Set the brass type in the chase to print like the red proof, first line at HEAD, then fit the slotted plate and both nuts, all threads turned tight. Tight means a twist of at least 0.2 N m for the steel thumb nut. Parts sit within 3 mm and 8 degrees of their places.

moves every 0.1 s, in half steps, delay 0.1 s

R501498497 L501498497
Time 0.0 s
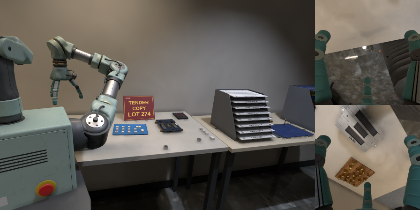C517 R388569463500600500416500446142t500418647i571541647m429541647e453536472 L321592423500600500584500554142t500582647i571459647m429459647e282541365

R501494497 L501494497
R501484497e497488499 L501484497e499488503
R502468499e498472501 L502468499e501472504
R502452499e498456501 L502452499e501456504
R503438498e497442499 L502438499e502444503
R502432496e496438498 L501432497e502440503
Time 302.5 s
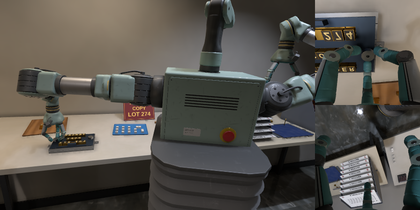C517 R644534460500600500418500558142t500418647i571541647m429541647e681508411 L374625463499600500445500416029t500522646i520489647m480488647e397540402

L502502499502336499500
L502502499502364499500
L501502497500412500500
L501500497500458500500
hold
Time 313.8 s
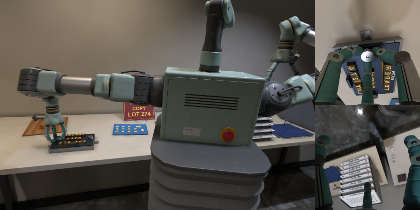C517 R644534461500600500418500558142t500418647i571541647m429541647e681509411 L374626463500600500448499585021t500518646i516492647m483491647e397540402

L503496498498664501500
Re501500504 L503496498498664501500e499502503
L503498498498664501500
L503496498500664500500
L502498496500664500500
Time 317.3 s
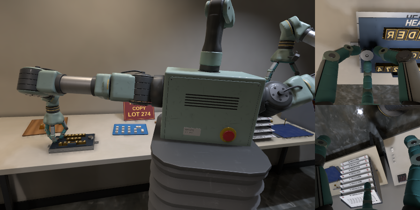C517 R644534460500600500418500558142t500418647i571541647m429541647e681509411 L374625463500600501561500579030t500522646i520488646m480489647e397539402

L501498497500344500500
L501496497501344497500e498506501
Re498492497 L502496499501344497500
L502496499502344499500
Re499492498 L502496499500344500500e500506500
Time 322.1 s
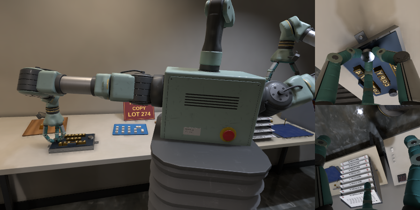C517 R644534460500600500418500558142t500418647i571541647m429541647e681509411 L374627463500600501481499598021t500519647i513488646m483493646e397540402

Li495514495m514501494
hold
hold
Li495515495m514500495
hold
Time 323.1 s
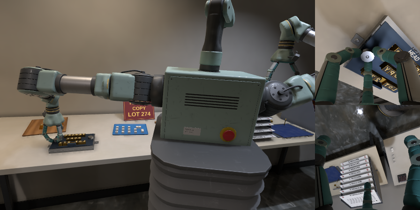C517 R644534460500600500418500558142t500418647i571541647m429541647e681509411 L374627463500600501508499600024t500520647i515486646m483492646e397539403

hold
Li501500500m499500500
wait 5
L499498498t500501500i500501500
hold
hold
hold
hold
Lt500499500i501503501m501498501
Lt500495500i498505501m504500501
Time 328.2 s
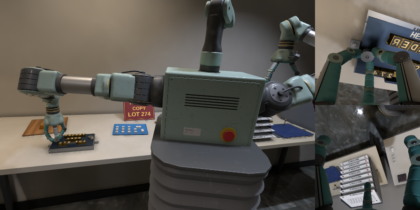C517 R644534460500600500418500558142t500418647i571541647m429541647e681509411 L374627463500600500553500585018t500517646i513487646m484498645e397540403

hold
L499496498t499473483i475533473m538503475
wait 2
Lt499473483i475534473m538502475
L499496498500506500500
L499496498500514500500t499472483i476535473m538501475
L499496498500518500500t499472483i476535472m539500475
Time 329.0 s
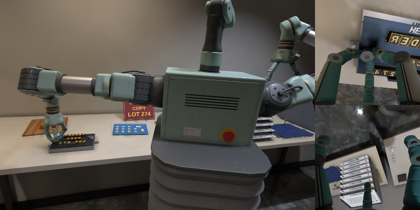C517 R644534460500600500418500558142t500418647i571541647m429541647e681509411 L374627463500600500558500582018t500517646i512487646m485498645e397539403

Lt499472482i476536472
Lt499472482m539499475
Lt499472482
Lt499473482i477538471m539498475
Lt498473482m539497475
Lt498473482
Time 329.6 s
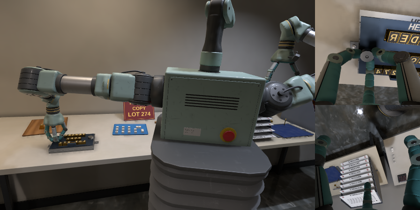C517 R644534460500600500418500558142t500418647i571541647m429541647e681509411 L374627463500600500562500578018t500517645i513487646m485498645e397539403

Lt498473483i478539471m539496475
Lt499485493i483523486m523500489
Lt500500501i499500500m501500500
Lt500501500i501499500m499499500
Lt500502499i503499500m499498500
Lt500503499i504500500m498497500
Lt500505500i506499500m496494500
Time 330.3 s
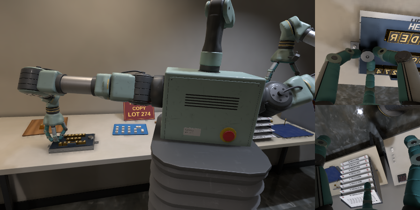C517 R644534460500600500418500558142t500418647i571541647m429541647e681509411 L374627463500600500563500577025t500521646i515485646m481498646e397539403

Lt500505500i506501500m495492500
Lt500502500m497491500
Lt500500501m499495501
Lt500500501i502501501m501497501
L502488499
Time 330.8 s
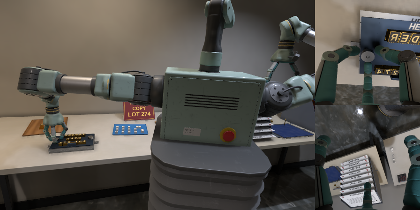C517 R644534460500600500418500558142t500418647i571541647m429541647e681509411 L374627463500600500563500577034t500524646i521486646m478488646e397539403

L501474497i501501500
L513456501502496499500
L533440506502490499500e499496477
L569442516502476499500
L606458528500458500500
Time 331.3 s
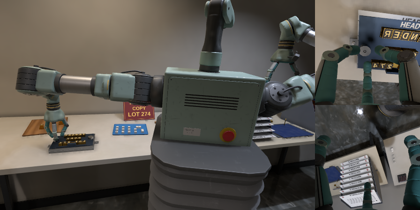C517 R644534460500600500418500558142t500418647i571541647m429541647e681509411 L377619464500600501560499580034t500525647i522487646m478488647e397538400

L637478535500442500500
L655490540500432500500
L654498538500432500500
L642502535500438500500
L613514528499454498500
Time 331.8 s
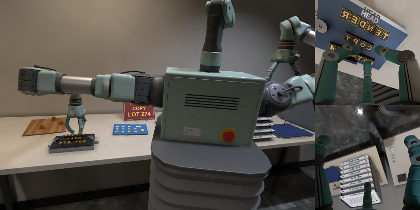C517 R644534461500600500418500558142t500418647i571541647m429541647e681509411 L406617472499600501522500597034t500525647i522487646m478488647e397539404

L574530517501470497500
L539542508
L516542502
L504536499500498500500
L501526497
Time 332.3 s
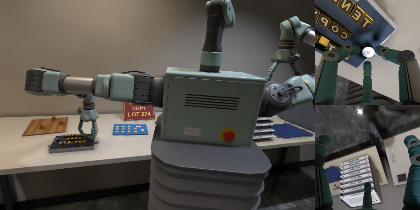C517 R644534460500600500418500558142t500418647i571541647m429541647e681509411 L415624474500600500509500600034t500525647i522487646m478488647e398541410

L502518499
hold
hold
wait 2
Lt500498500i499501500m501501500
L499498498t500490500i492505500m508505500
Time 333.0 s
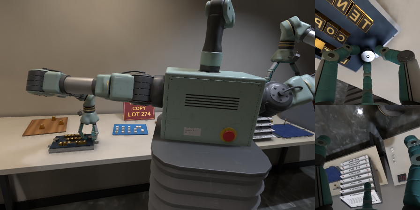C517 R644534460500600500418500558142t500418647i571541647m429541647e681509411 L415627474500600500509500600033t500524647i521488646m479488646e398542411

Lt500495498i494503498m506504498
Lt500485492i481511489m519511489
Lt500476485i472517479m527516479
Lt500481490i478513485m521512486
Li480512487m520511487
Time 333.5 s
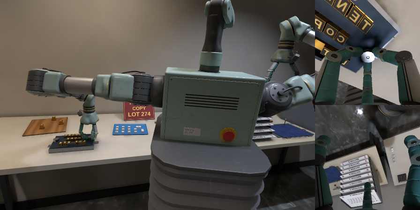C517 R644534461500600500418500558142t500418647i571541647m429541647e681509411 L415627475500600500509500600020t500519645i515491645m485492644e398542411

hold
Li480513487
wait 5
L501496497500538500500
L501496497500572500500
L501496497500572500500t500481490i479514486m521512486
Lt500478488i477517483m526513483
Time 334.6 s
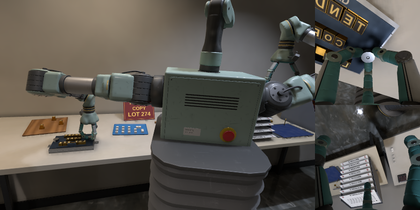C517 R644534461500600500418500558142t500418647i571541647m429541647e681509411 L415627475500600500530500595020t500519645i514490644m484494644e398542411

L502496496500520500500t500476486i476520480m530512480
Lt500477487i477521481m529510481
Lt500483491i484518487m522505488
Lm522504488
Lt500480489i481520484m525506485
L501494497500504500500t500476486i476523479m530508480
L501494497501526502500t500475485i475524478m531509479
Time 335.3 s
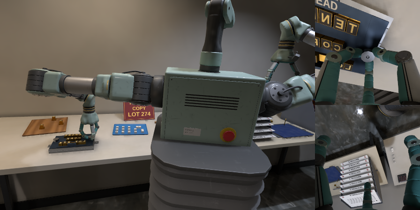C517 R644534460500600500418500558142t500418647i571541647m429541647e681509411 L415627475500600500543500590019t500519645i514489644m485496644e398542411

L501494497501546502500m531508479
L499494498501544502500
L499494498500530500500i476526478m531506480
hold
Li477528477m532504480
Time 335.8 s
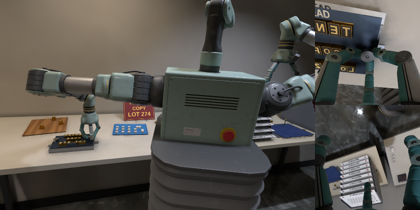C517 R644534460500600500418500558142t500418647i571541647m429541647e681509411 L415627474500600501561500579018t500518644i513488644m485497644e398541411

hold
hold
Li477529476m532503480
L499494498500506500500
L499494498500528500500
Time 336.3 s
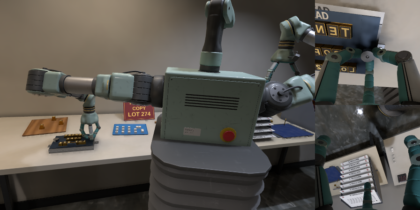C517 R644534460500600500418500558142t500418647i571541647m429541647e681509411 L415627474500600500562500579018t500518644i514488644m485497644e398541411

L499494498500546500500t499475486i477530476m532502480
L499494498500544500500
hold
Lt499475486i477530475m533501480
hold
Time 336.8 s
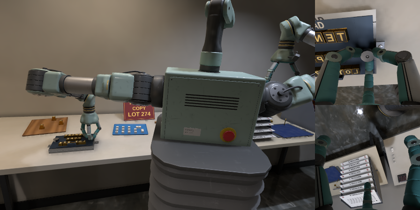C517 R644534460500600500418500558142t500418647i571541647m429541647e681509411 L415627474500600500577500564018t500518645i515490645m486496644e398541411

hold
L500496500501506502500
L500496500501518502500t499475485i477530475m533500480
L500496500501530502500
L500494500500530500500
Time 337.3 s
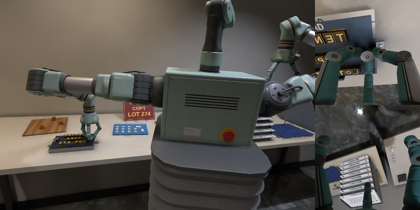C517 R644534460500600500418500558142t500418647i571541647m429541647e681509411 L415627474500600500580500560018t500518645i517492645m486495644e398541411

Lt499476486i474526475
hold
hold
hold
Lt499482490i476518482m526504485
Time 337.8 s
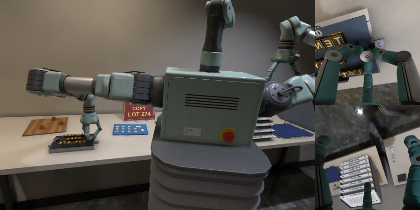C517 R644534460500600500418500558142t500418647i571541647m429541647e681509411 L415627474500600500585500552019t500518645i518493645m486494644e398541411

Lt500494497i492508495m509501496
L499492498t500501500i501500500m500499500
L499480498t500501500m499499500
L499468498
L500468500
Lm502500499
Lt500501501i500499501m498498501
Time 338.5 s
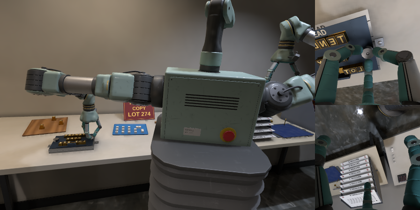C517 R644534460500600500418500558142t500418647i571541647m429541647e681509411 L415623475500600500586500551022t500519645i520493645m484493644e398541410

Lt500503501i500497501m497496501
Lt500503501m496496502
Lt500503501i501497501m497497502
L501484497t500510501i508494501m491494502
L499458496t500517501i515490501m485491501
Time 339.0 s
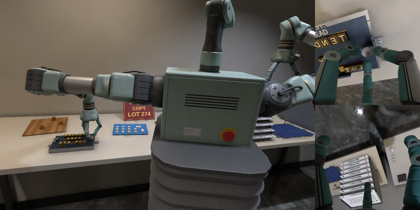C517 R644534460500600500418500558142t500418647i571541647m429541647e681509411 L415623475500600500586500551029t500523646i520489646m481489646e398541410

L491430497t500523500i520488500m479487500
L476410500t500522500i519488500m480488500
L457404500
L439408503
L428412505
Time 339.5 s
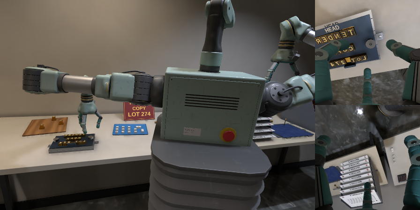C517 R644534460500600500418500558142t500418647i571541647m429541647e681509411 L412611475500600500586500551083t500550647i542475647m457475647e397538407

L424418505
L428426505
L437436504
L455454501
L476472500
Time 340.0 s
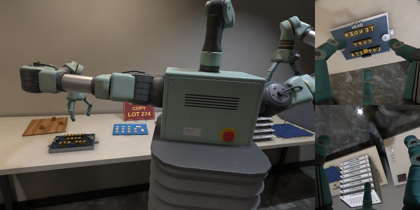C517 R644534460500600500418500558142t500418647i571541647m429541647e681509411 L397594476500600500586500551088t500552647i545474647m455474647e397536405

hold
hold
L501496497
hold
hold
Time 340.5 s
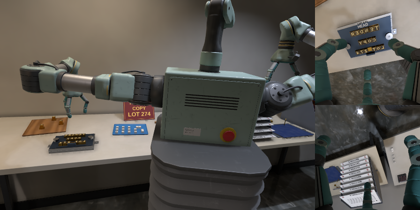C517 R644534460500600500418500558142t500418647i571541647m429541647e681509411 L394592476500600500586500551088t500552647i545474647m455474647e397536406

L501498497
hold
hold
hold
hold
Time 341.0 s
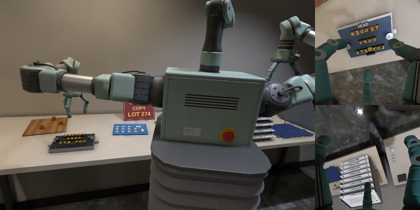C517 R644534460500600500418500558142t500418647i571541647m429541647e681509411 L394592476500600500586500551088t500552647i545474647m455474647e397536406

done
